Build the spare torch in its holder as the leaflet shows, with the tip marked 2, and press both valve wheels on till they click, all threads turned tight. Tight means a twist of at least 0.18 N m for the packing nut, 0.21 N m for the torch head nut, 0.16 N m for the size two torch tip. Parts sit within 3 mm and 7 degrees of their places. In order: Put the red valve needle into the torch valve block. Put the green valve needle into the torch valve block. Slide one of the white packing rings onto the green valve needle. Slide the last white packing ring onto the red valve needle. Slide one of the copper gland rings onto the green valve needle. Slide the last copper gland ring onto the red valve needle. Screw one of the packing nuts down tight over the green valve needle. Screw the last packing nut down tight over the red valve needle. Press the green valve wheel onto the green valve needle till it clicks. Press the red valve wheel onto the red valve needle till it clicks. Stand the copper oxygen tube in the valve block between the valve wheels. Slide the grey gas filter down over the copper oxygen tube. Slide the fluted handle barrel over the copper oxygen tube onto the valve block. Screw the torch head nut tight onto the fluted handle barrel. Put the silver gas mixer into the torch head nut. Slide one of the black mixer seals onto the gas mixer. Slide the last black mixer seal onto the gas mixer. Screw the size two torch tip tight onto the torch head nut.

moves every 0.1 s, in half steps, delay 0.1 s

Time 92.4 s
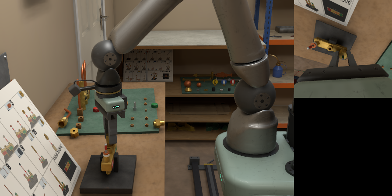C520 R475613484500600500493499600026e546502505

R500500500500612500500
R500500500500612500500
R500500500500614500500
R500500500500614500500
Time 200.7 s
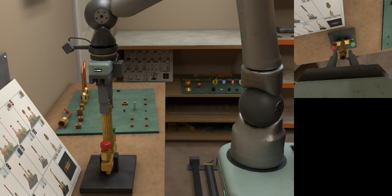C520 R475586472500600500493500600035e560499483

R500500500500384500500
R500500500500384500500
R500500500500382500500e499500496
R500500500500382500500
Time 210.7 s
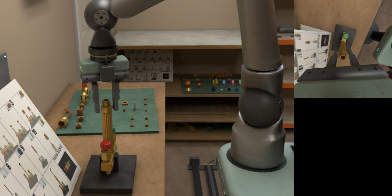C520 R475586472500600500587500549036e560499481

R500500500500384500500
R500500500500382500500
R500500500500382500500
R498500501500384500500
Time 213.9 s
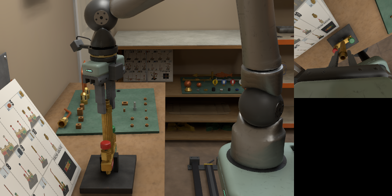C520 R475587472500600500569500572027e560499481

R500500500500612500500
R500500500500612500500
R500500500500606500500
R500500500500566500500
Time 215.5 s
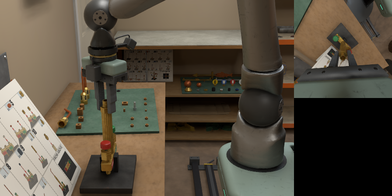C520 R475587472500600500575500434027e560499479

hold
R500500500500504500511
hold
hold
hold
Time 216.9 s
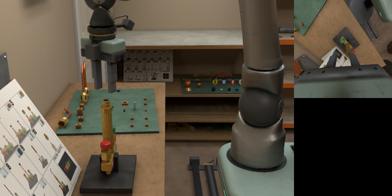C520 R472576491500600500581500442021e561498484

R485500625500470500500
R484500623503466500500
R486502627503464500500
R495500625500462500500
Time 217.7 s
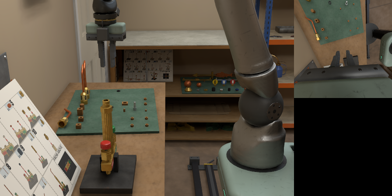C520 R474575546499600500600501493020e543503489

R544502616500458500500
R546504615502460499500
R546510612503462500500
R539538600501464502500
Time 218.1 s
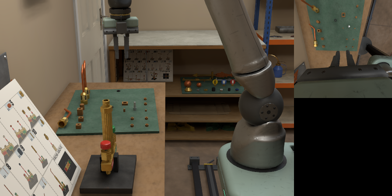C520 R483576568500600500598500520020e538505499

R534568583500466500500
R521598552500468500500e461524531
R508616522501470502500
R502620506503474500500
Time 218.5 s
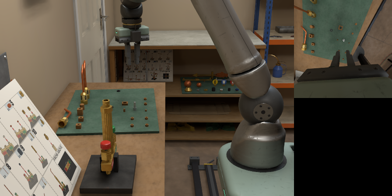C520 R489593583499600499590501544020e530510508

R500614500502480499500
R499596498500490500500
R499570498
R500540500
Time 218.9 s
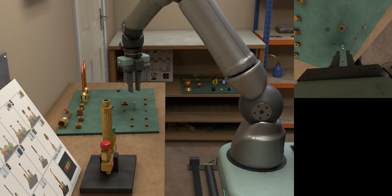C520 R489618584499600500584501554020e524516512

R500516500
hold
R500500500
hold
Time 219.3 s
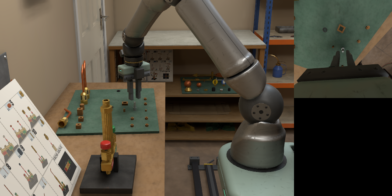C520 R489620584499600500584501554020e523516513

hold
R500512500502498499500
R500524500
R499532498
R502532499
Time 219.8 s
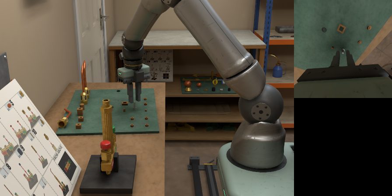C520 R489626583500600500584500555020e521518513

R500522500
R500508500
hold
R500500500500500500480
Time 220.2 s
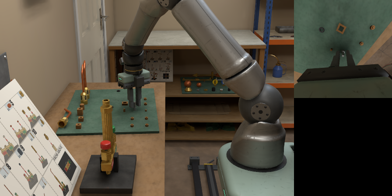C520 R489628583500600500584500555020e520519514

hold
hold
hold
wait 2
R500480500
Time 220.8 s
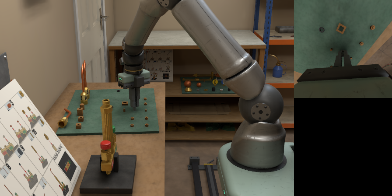C520 R489628583500600500584500555006e520519514

R501458494
R498434478
R493418459500498500500
R487410436e547460444
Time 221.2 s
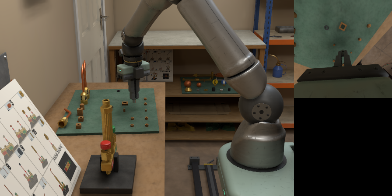C520 R488611577500600501583500555006e527513508

R480416421499498498500
R470426411499496498500
R463434406500496500500
R457440401500496500500
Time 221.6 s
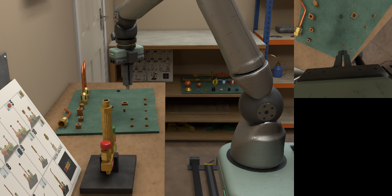C520 R482597560500600501582500557006e538505496

R454444401499494498500
R458446400497494500500
R469446397498496501500
R480446393500494500500
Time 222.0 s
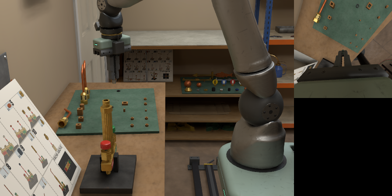C520 R473585538500600501580500560006e546502490

R488448389500494500500
R498450389500496500500
R509452390497496500500
R516452389497494500500
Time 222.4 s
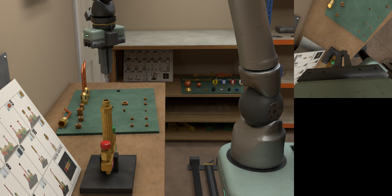C520 R472573513500600501577500563006e558499489

R519454390499494498500
R517460387500496500500
R514468386500496500500
R508490388
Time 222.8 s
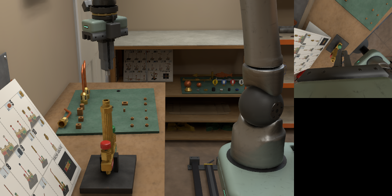C520 R475564485500600501575500566006e565497490

R500516398499498498500
R497542433
R498552468498498501500
R498536491
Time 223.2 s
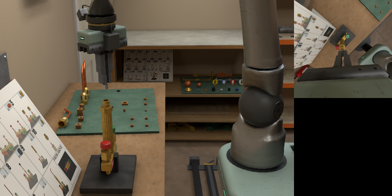C520 R475571473500600501574500567006e563498486

R499516498
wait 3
R500500500
hold
R500504500
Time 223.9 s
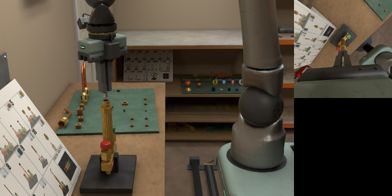C520 R475574472500600500574500567006e563498486

R500508500
R500508500
R500508500
R500508500
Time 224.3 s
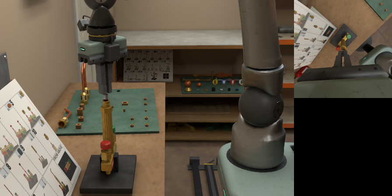C520 R475575472500600500574500567006e562498486

R500508500
R500508500
R500510500
hold
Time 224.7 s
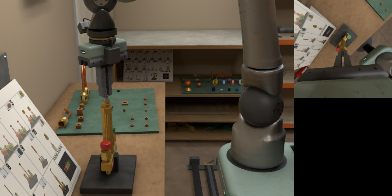C520 R474577472500600500574500567006e562498485

hold
hold
R500500500500500500510
R500500500500500500509
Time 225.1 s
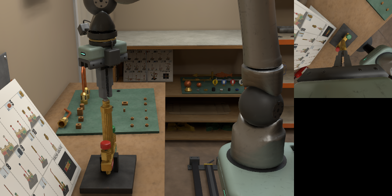C520 R475577472500600500574500567016e562498485

hold
hold
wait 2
R500478500
R500456503
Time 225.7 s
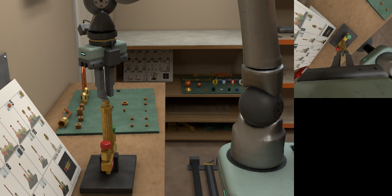C520 R474574472500600500574500567015e562498486

R499444524
R496446549
R494478585
R491516610500500500513
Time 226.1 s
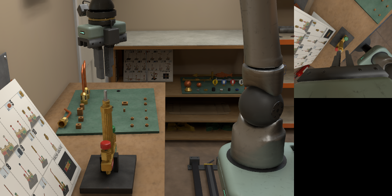C520 R474566483500600500574500567015e564498488

R488538620
R490544618
R490548616e463506492
R490548616e453510489
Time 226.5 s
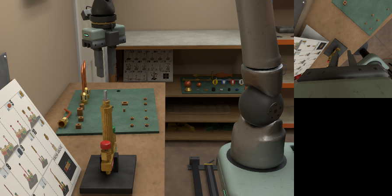C520 R472575509500600499574501567028e558498489

R489548614
R491550617
R490550616
R489550614
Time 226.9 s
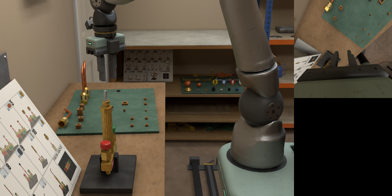C520 R470586535500600500574500567028e544502489

R490550616
R490550616
R489552614
R491554613500500500500
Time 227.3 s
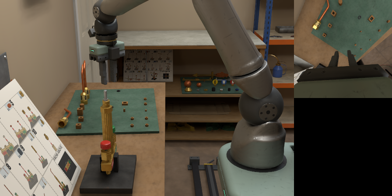C520 R469598560500600500574500567028e528511498

R491554613
R490558608
R491570597
R492578583
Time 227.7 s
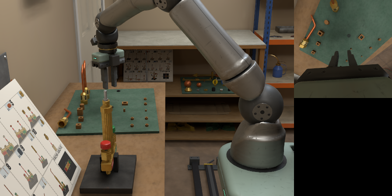C520 R467614587500600499574500567028e515523514

R494574553
R498564522e475534517
R498538504
R497516500
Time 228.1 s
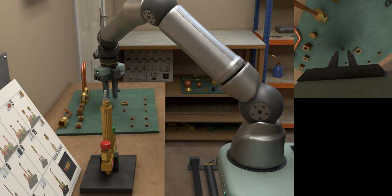C520 R467625592500600499574500567028e509531520

hold
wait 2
R502500499
hold
R500502500
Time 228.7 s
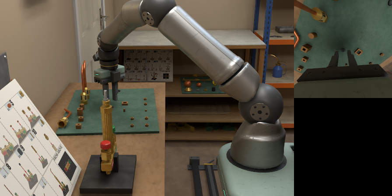C520 R467625592500600500574500567028e509531520

R500510500
R500518500
R500524500
R500526500
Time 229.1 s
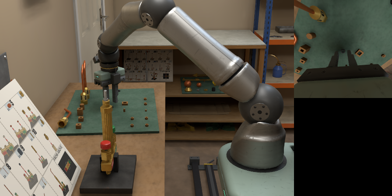C520 R467629592500600500574500567028e509532521

R500518500502500499500
R500508500
hold
hold
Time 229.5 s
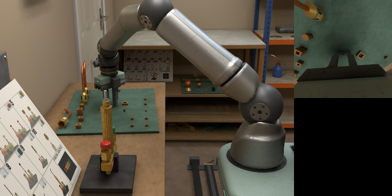C520 R467631592500600500574499567028e508534521

R500500500500500500472
hold
hold
hold
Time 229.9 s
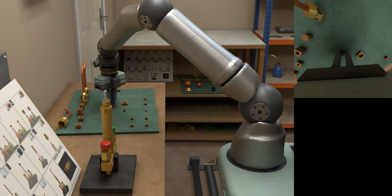C520 R467631592501600500574499567013e508534521

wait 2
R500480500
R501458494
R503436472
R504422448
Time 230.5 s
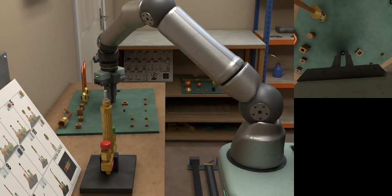C520 R467623589500600500574500567013e511529518

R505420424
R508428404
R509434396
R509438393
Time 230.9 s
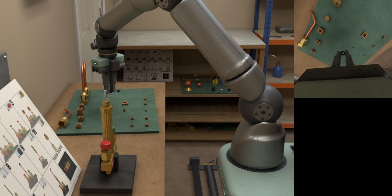C520 R468605566500600501574499567014e521516503

R508442391e561454436
R509444390
R509444390
R510444392
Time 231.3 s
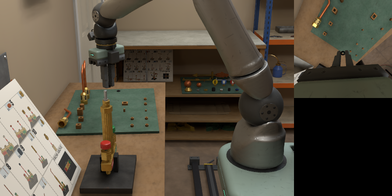C520 R470592542500600501574499567013e536506491

R509444390
R508444388
R508444391
R508444391
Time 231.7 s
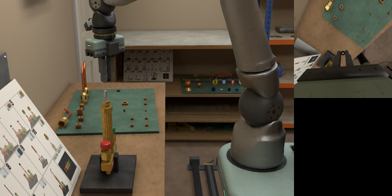C520 R471581521500600501574499567013e552500488

R509444390
R509446390498500501500
R508448388
R508452386
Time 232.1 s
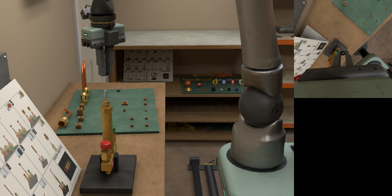C520 R473568493500600501574500567014e562498488

R508464386
R507482394
R506516428
R502542465
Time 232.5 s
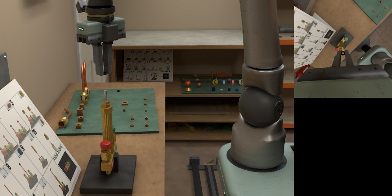C520 R474567474500600501574500567014e563498486

R500534487
R500516497
hold
hold
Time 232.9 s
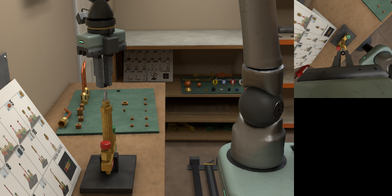C520 R474571473500600500574500567014e563498486

hold
R500500500
R500502497
R503506495
R503508495
R503506497
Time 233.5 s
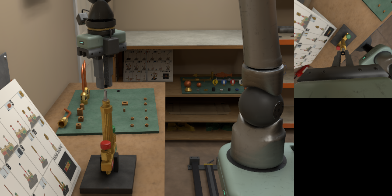C520 R474572472500600500574500567014e563498486

R502508499
R500508500
R500508500
R500508500
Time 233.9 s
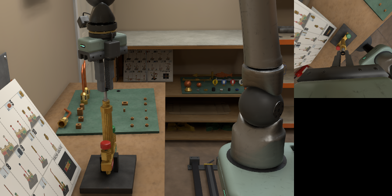C520 R475573472500600500574500567014e563498486

hold
R500500500
hold
hold
hold
